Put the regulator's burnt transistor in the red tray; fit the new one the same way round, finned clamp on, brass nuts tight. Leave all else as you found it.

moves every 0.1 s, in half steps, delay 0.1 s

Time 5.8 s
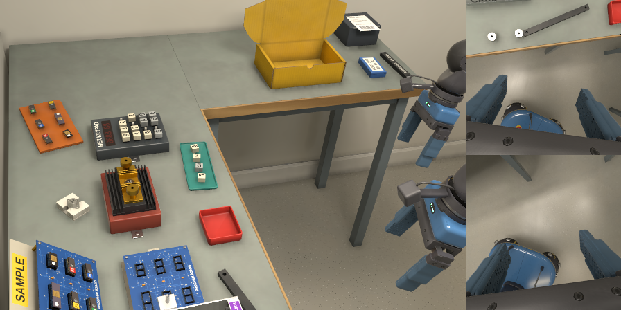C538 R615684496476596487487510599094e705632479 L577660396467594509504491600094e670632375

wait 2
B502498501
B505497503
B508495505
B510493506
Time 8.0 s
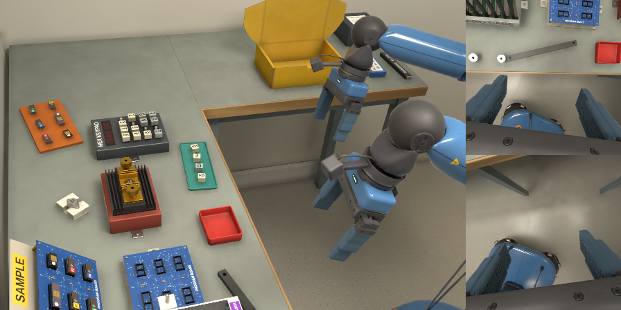C538 R568684515478596483469510595094e662632513 L550659408466594503485491599094e646632405

B538475523
B539474524
R500500500 B539474524
B539474525
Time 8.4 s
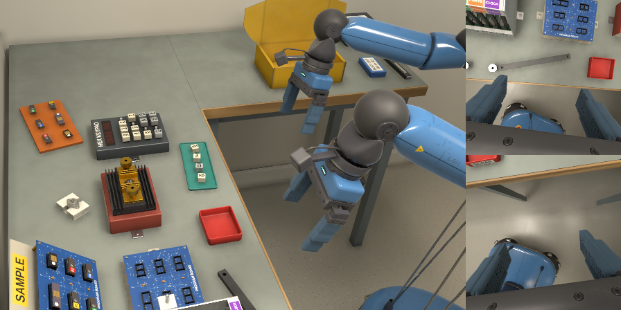C538 R549684519480596481462510592094e643632525 L538659412465594500478491597094e635632415

B539474525
B540473525
B540473524
B540473524
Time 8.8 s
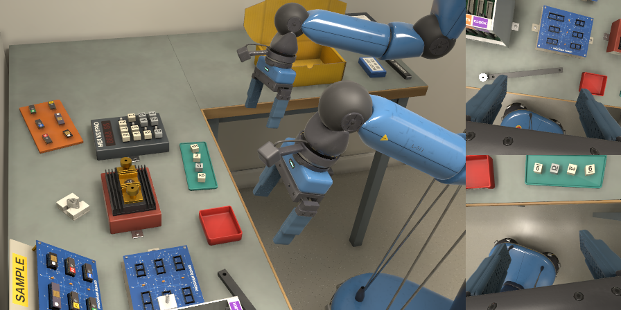C538 R529684522481596480455510589094e622632535 L527660415466594498471491595094e623632425

B540473525
B539474525
B539474524
B538475523
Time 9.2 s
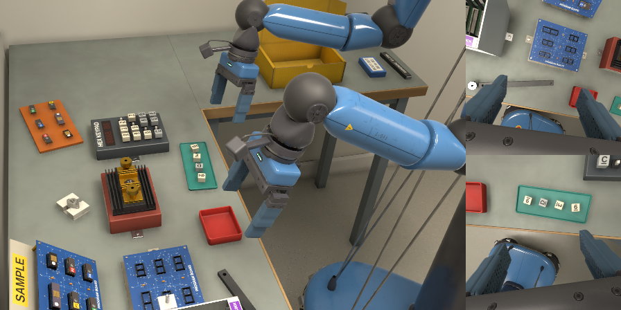C538 R509684524483596478448510585094e601632544 L514660417466594495464492593094e609632435

B538475523
B536476523
B535476522
B534477521
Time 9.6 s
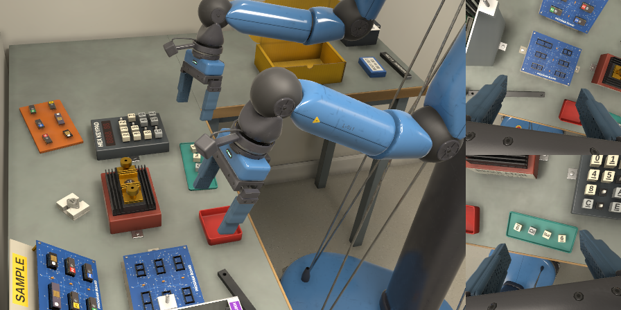C538 R489684524484596477442510581094e580632551 L503660418466594493457491590094e596632442

B533478521
B532479520
B530480519
B528480517
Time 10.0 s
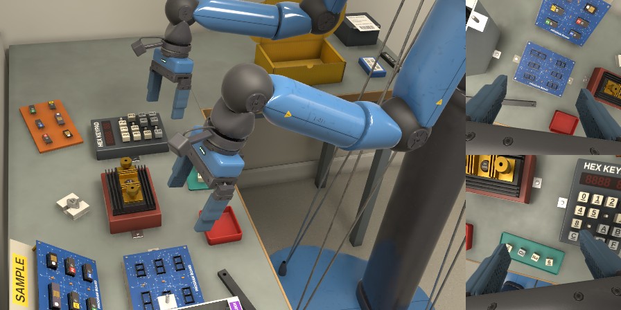C538 R473684523486596476437510577094e561632556 L493660418467594491451492587094e584632448

B527481517
B525483516
L502498501 B523485514
B521486513
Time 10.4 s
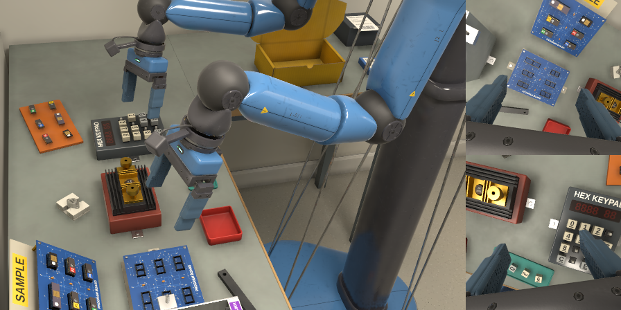C538 R459684522487596476434510574094e545632559 L485660418467594489447492584094e574632453

B519487512
B517488511
B515489509
B513491508
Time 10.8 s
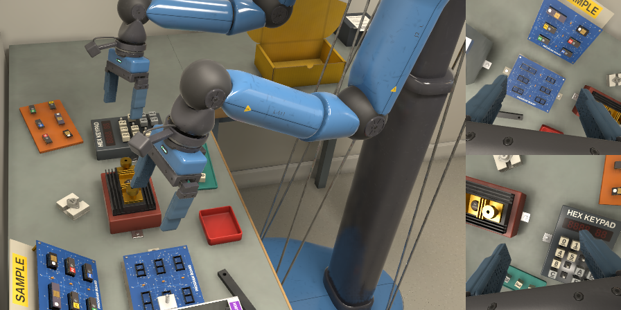C538 R450684520488596475431510572094e534632560 L479660417468594488444491582094e567632456

B510493506
B508495505
B506496504
B504497503
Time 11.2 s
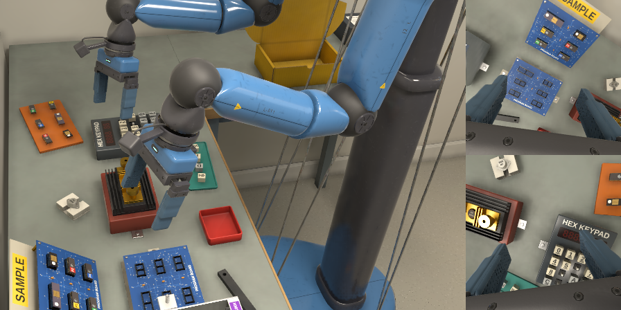C538 R445684520488596475430510570094e528632561 L476660417468594487443492581094e563632457

hold
hold
hold
hold
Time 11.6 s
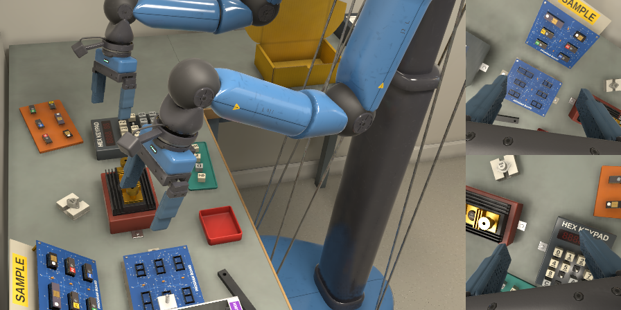C538 R444684519488596475429510570094e526632561 L476660417468594487442491581094e562632457

hold
hold
hold
R500498500 L500498500
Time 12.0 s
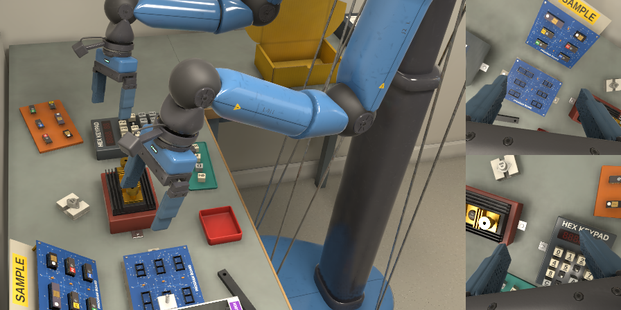C538 R444684519488596475429510570094e526632561 L476660416468594487442491581094e562632457

Re498512499 Le495512497
Re498524499 Le491522496
Re498530499 Le489528495
Re496532498 Le487530494
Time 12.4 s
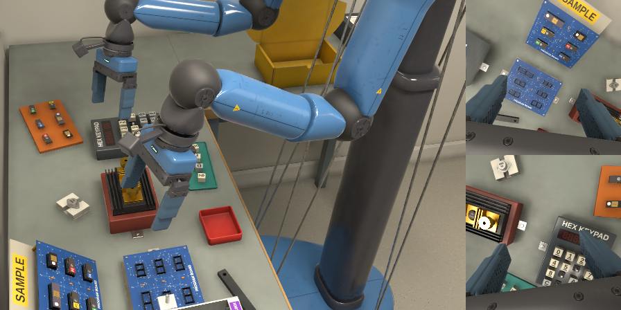C538 R444684519488596475429510570094e526634561 L476659417468594487442491581094e561635457

Re495534497 Le486532493
Re495536497 Le484532492
Re493534496 Le484532492
Re493530496 Le486528493
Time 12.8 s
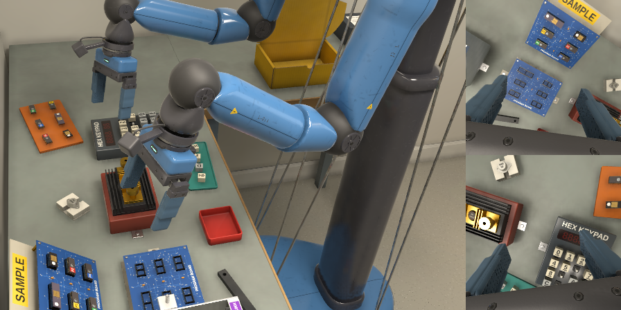C538 R444684519488596475429510570094e525642561 L476659416468594487442491581094e558642455

Re495524497 Le487522494
R500502500e496518498 L500500500e491516496
Re498510499 Le495510497
hold
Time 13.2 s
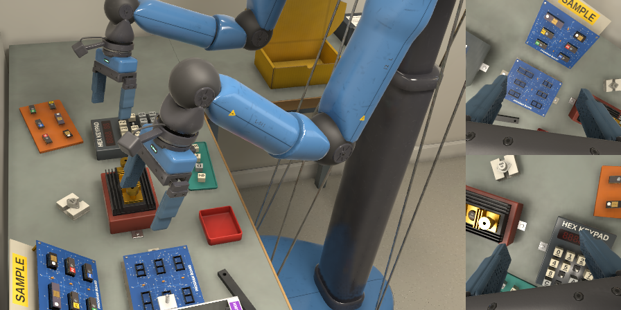C538 R444684519488596475429510570094e524647560 L476659416468594487442491581094e556647454

hold
R503500495503484504500
R504498487508466506491
R508498475513440511500
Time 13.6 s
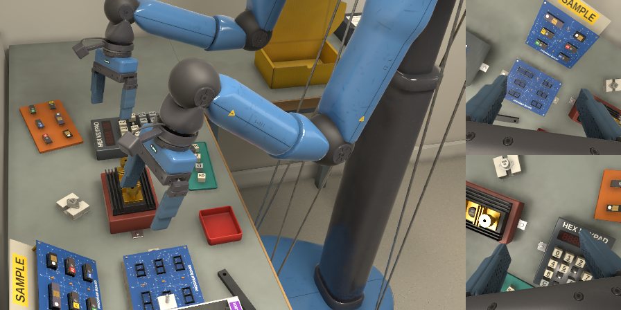C538 R445684519489596476424507564094e524648560 L476659417468594487442491581094e555647454

R511496465517416515485
R511496461519404516500
R512496459519398516478
R513498460518396513500
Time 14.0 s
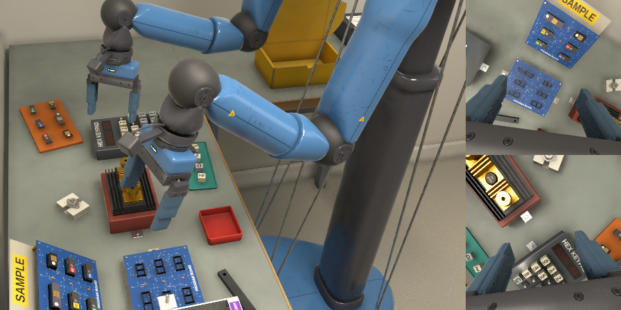C538 R447683511492598482400492505076e521646556 L476659416468594487442491581094e555647454

R513498460517394511493
R512498459516394508500
R512500457514396507494
R512502457513394504500
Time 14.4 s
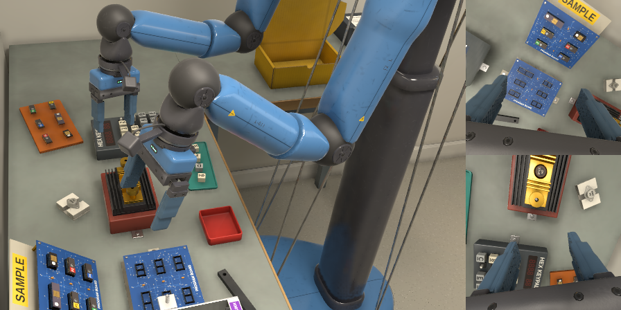C538 R449683502495599490429490431059e518644550 L476659417468594487442492581094e555647454

R512504459514394503493
R512508463513398502500
R510510467509406500500
R508510475505428498500
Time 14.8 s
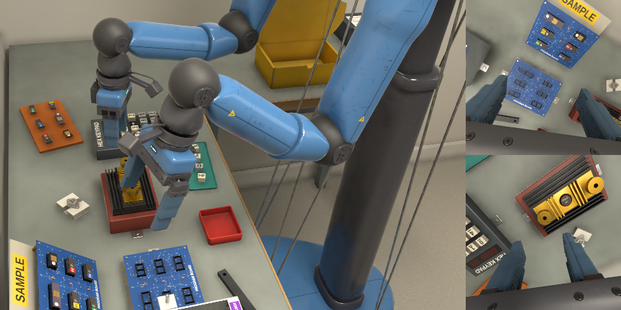C538 R452684493499600498499498400052e515641544 L476659416468594487442491581094e555647454

R505508485504454497500
R501504494503478499500
R501500498500494500497
R500500500500500500497
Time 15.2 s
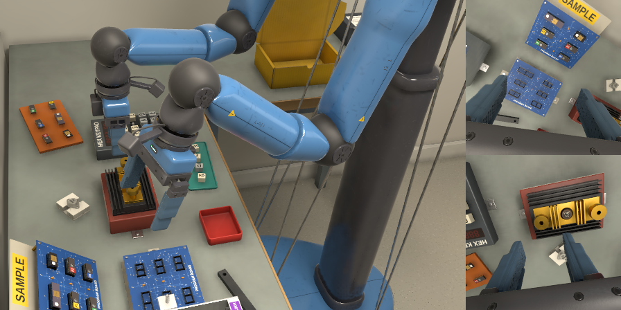C538 R453686490500600500529500404052e513640540 L476659416468594487442491581094e555647454

R500500500500500500497
R500498500500500500497
R502500501500500500497
hold
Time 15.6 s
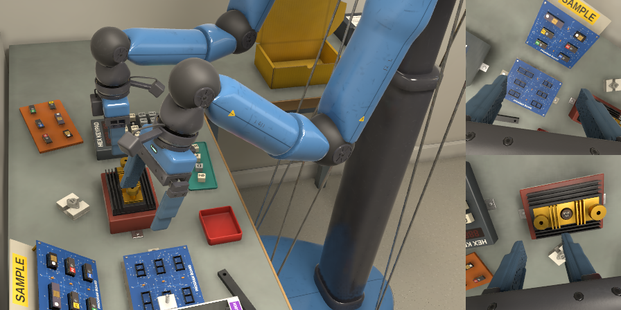C538 R453686490500600500529500404049e513640540 L476659416468594487442491581094e555647454

hold
R500498500
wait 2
R506512501500510500497
R512526504500520500490
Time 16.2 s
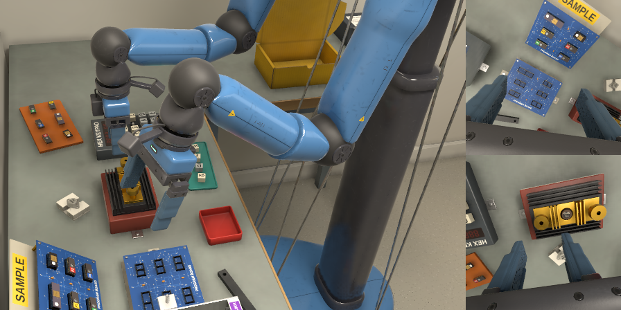C538 R453686490500600500528500404049e513640540 L476659416468594487442491581094e555647454

R517540506500526500500
R517548506499528502489
R513544504499520502500
R505534503500510500500
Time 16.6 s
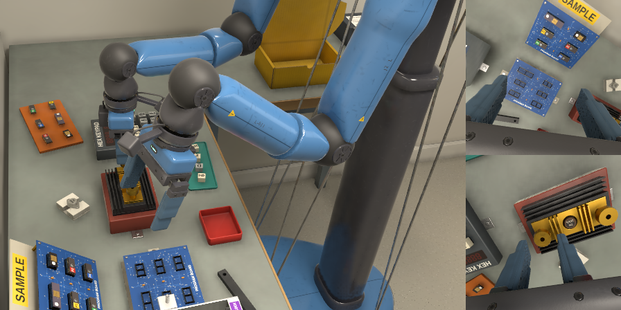C538 R456695491500600500509500400038e517642543 L476659416468594487442491581094e555647454

R504524502
R500512500
R500504500
R500500500
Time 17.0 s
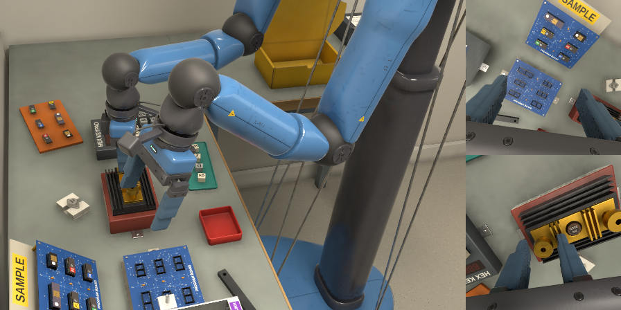C538 R457700491500600500507500400038e517642543 L476659416468594487442491581094e555647454

R500500500498500499474
hold
hold
hold
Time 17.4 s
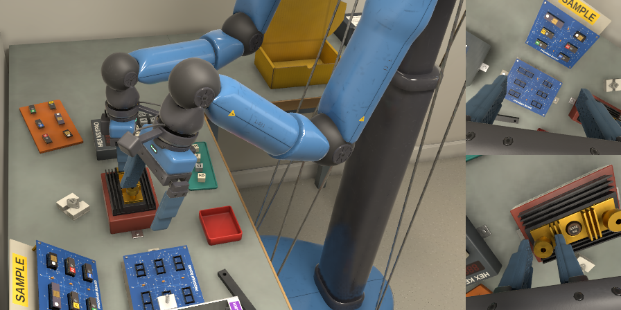C538 R457700491500600500507500400026e517642543 L476659416468594487442491581094e555647454

hold
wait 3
R500498500499452502500
R500498500499402502500
R500498500500384500500
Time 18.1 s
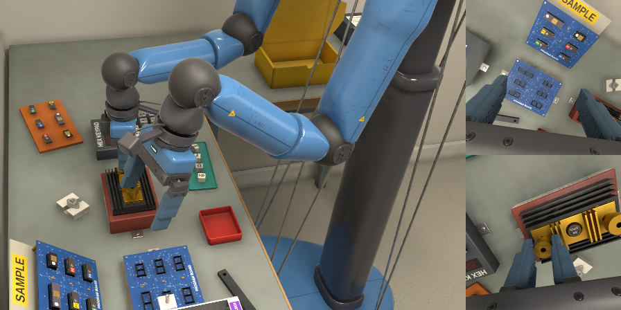C538 R457700491500600500521500402024e517642543 L476659416468594487442491581094e555647454

R500498500500384500500
R500498500499384502500
R500498500499384502500
R500498500500382500500
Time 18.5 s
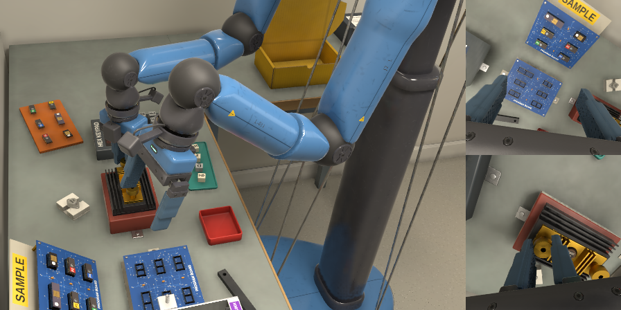C538 R457700491500600500589500454024e517642543 L476659416468594487442491581094e555647454

R500498500500382500500
R500498500500384500500
R500498500500384500500
R500498500499384502500
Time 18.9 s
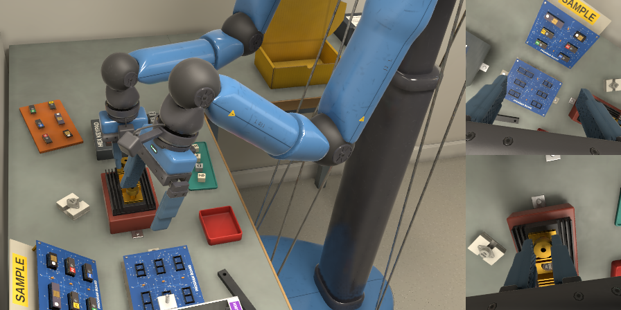C538 R457700491501600500592499540024e517642543 L476659416468594487442491581094e555647454

R500498500499384502500
R500498500500382500500
R500498500500382500500
R500498500500384500500
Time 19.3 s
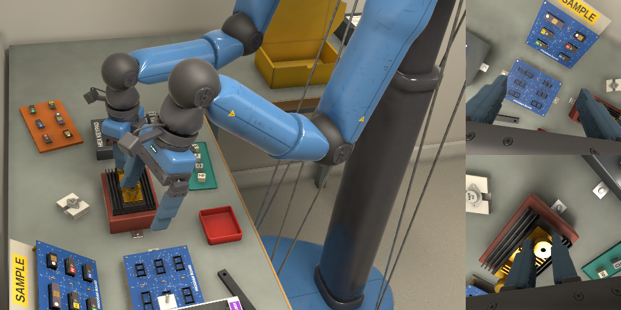C538 R457700491500600500526499597024e517642543 L476659416468594487442491581094e555647454

R500498500500392500510
R500498500500432500509
R500498500500476500500
hold
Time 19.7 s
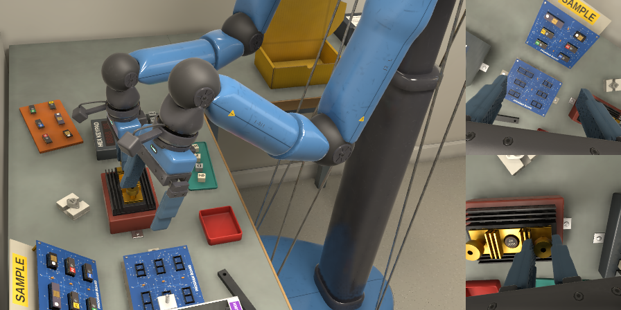C538 R457700491500600501455499589031e517642543 L476659416468594487442491581094e555647454

R502500501500508500500
R502500501500550500500
R500500500500594500500
R500500500500614500500
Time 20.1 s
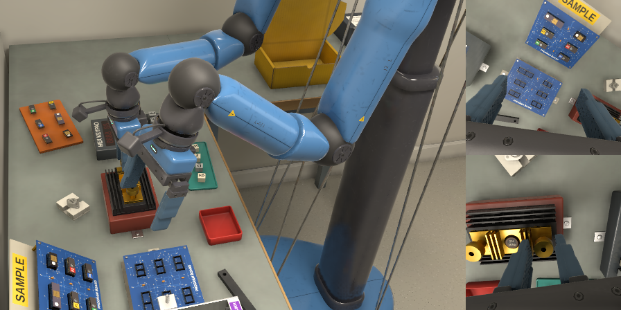C538 R457700491500600501468499595033e517642543 L476659416468594487442491581094e555647454

R500500500500618500500
R500500500500618500500
R500500500500618500500
R500500500500618500500
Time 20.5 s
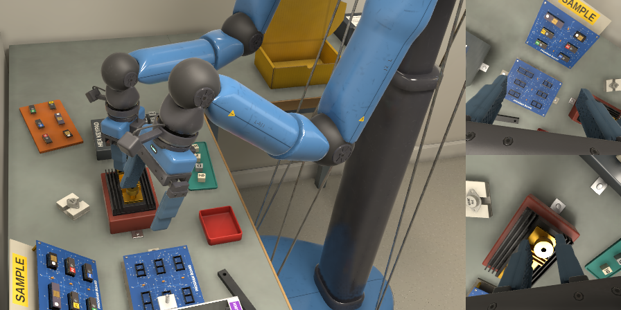C538 R457700491500600500553500585033e517642543 L476659416468594487442491581094e555647454

R502500501500618500500
R502498501500618500500
R500498500500618500500
R500500500500616500500
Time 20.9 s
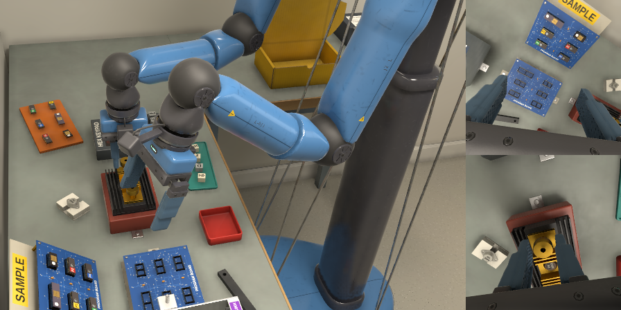C538 R457700491500600500599500511033e517642543 L476659416468594487442491581094e555647454

R500500500500616500500
R500500500500618500500
R500498500500618500500
R500498500500618500500
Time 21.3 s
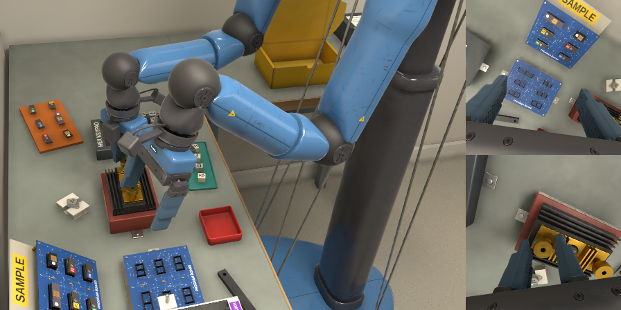C538 R457700491500600500571500429033e517642543 L476659416468594487442491581094e555647454

R500500500500618500500
R500500500500618500500
R500500500500618500500
R500500500500616500500
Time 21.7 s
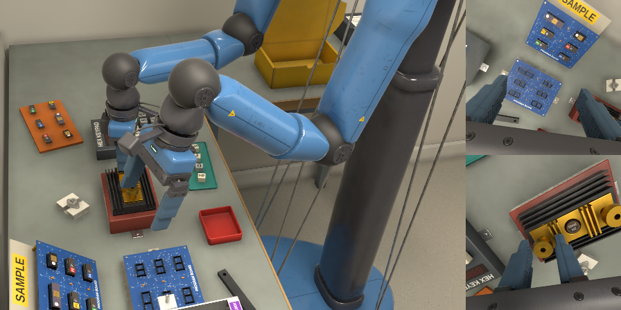C538 R457700491500600500488500401033e517642543 L476659416468594487442491581094e555647454

R502500501500616500500
R502498501500618500500
R500498500500618500500
R500500500500618500500
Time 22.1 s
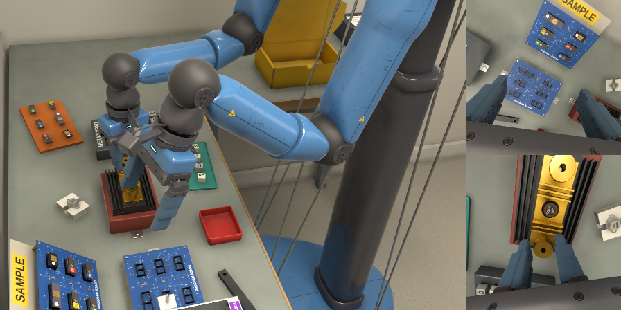C538 R457700491500600500415500447033e517642543 L476659416468594487442491581094e555647454

R500500500500618500500
R500500500500618500500
R500498500500608500479
R502498501500568500500
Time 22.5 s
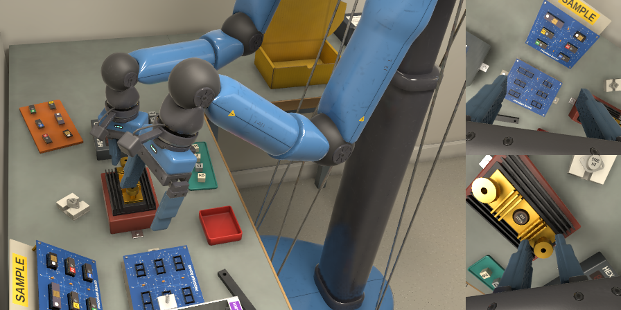C538 R457700491500600500406500533033e517642543 L476659416468594487442491581094e555647454

hold
hold
R500500500
hold
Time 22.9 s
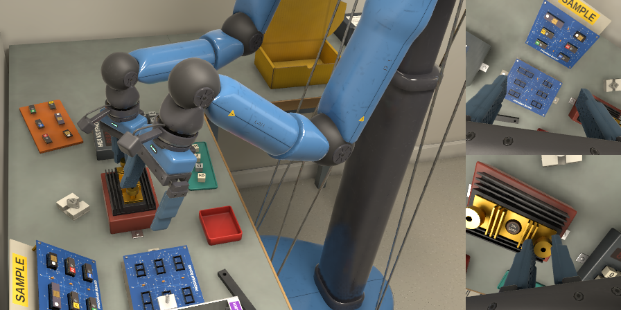C538 R457700491500600500420500560024e517642543 L476659416468594487442491581094e555647454

hold
hold
R500500500500450500500
R500500500499400502500
R500500500499384502500
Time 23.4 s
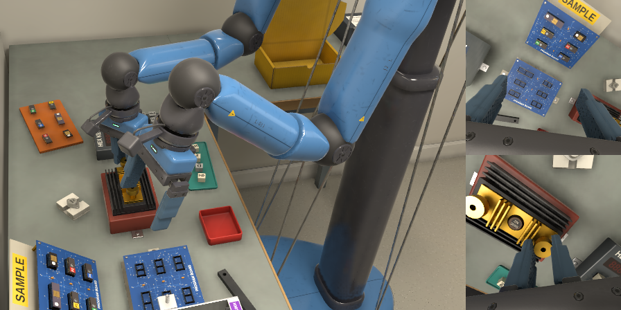C538 R457700491500600500407500537024e517642543 L476659416468594487442491581094e555647454

R500500500500384500500
R500500500500384500500
R500500500500382500500
R500500500500382500500
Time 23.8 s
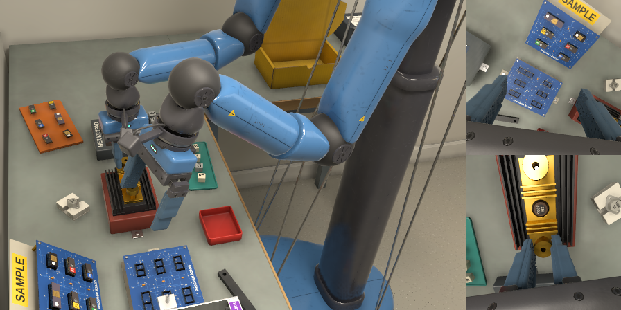C538 R457700491500600500413500451024e517642543 L476659416468594487442491581094e555647454

R500500500500382500500
R500500500500382500500
R500500500500382500500
R500500500500382500500
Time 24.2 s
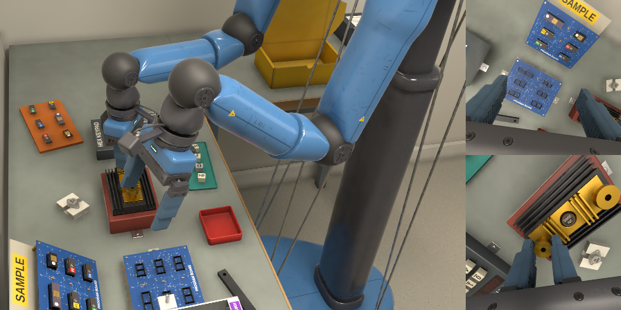C538 R457699491500600500484500401024e517642543 L476659416468594487442491581094e555647454

R500500500500382500500
R500500500500382500500
R500500500500382500500
R500500500498382499500
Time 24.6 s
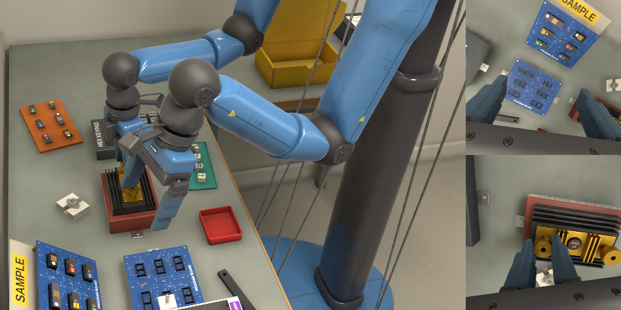C538 R457699491500600500567500426024e517642543 L476659416468594487442491581094e555647454

R500500500498382499500
R500500500500382500500
R500500500500382500500
R500500500500382500500
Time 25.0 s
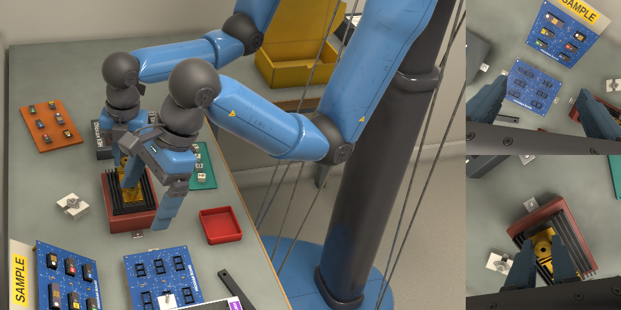C538 R457699491500600500600500506024e517642543 L476659416468594487442491581094e555647454

R500500500500382500500
R500500500500382500500
R500500500500382500500
R500500500500382500500
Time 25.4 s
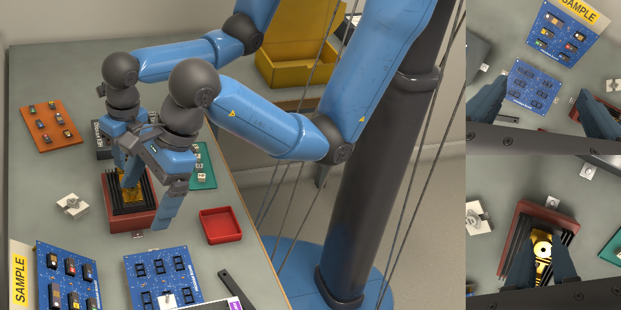C538 R457699491500600500557500582024e517642543 L476659416468594487442491581094e555647454

R500500500500382500500
R500500500500382500500
R500500500500392500510
R500500500500432500509
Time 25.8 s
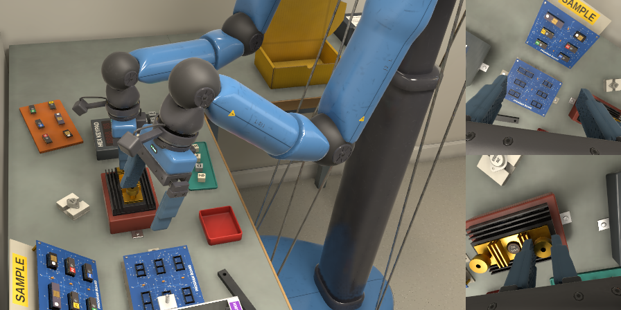C538 R457699491500600500472500596024e517642543 L476659416468594487442491581094e555647454

R500500500500476500500
hold
hold
hold
